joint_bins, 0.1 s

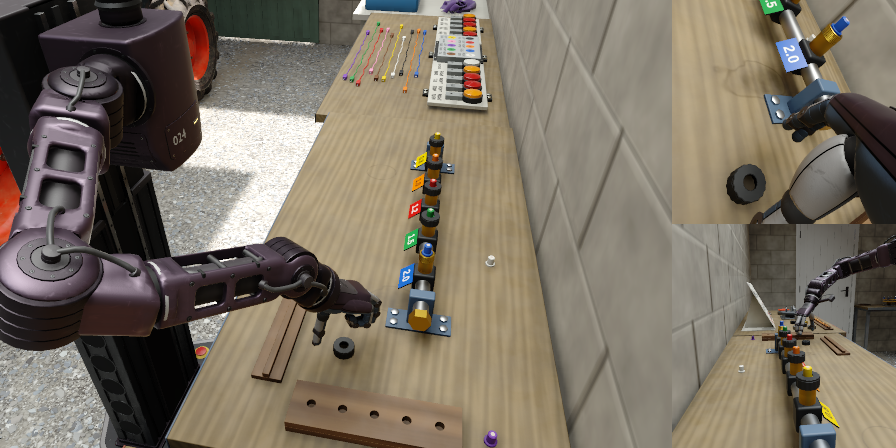R joints 74 69 -99 117 65 -35 12, 437 -191 900, 0 0 -100, 72 70 0, 81, tips 12 -10 103, 20 89 104, 5 87 105, -9 34 55, -18 33 50. Torso joints 702. Base. Camera 532 -716 1495, -16 78 -60, 98 21 0

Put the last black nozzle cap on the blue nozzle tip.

128 128 128 128 128 128 128 255 128 128 128 128 128 128 128 128 128 128 128 128 128 128 128 128 128 128 128
